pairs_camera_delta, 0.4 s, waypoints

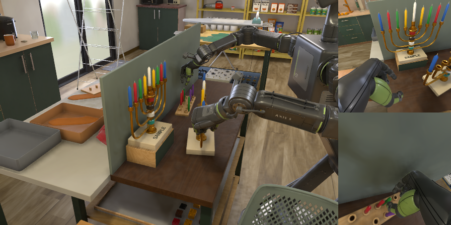R 87 -172 1636, -17 92 36, -48 -40 78, 13, tips 15 27 124, 15 67 125, 7 43 74, -10 40 66, -22 39 60. L 119 49 955, 12 55 82, 97 10 -21, 20, tips 15 -23 124, 15 -71 126, 7 -43 74, -10 -40 66, -22 -39 60. Base. Camera 1542, 0 -89 -45

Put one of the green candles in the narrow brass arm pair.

R: position x=-1 y=+23 z=+28 rotation rx=-0.7 ry=+1.8 rz=+1.4 grip=+1 thumb thumb_x=+0 thumb_y=+0 thumb_z=+0 index index_x=+0 index_y=+0 index_z=+0 middle middle_x=+0 middle_y=+0 middle_z=+0 ring ring_x=+0 ring_y=+0 ring_z=+0 little little_x=+0 little_y=+0 little_z=+0 | L: position x=+0 y=+0 z=+0 grip=-1 thumb thumb_x=+0 thumb_y=+0 thumb_z=+0 index index_x=+0 index_y=+0 index_z=-1 middle middle_x=+0 middle_y=+0 middle_z=+0 ring ring_x=+0 ring_y=+0 ring_z=+0 little little_x=+0 little_y=+0 little_z=+0
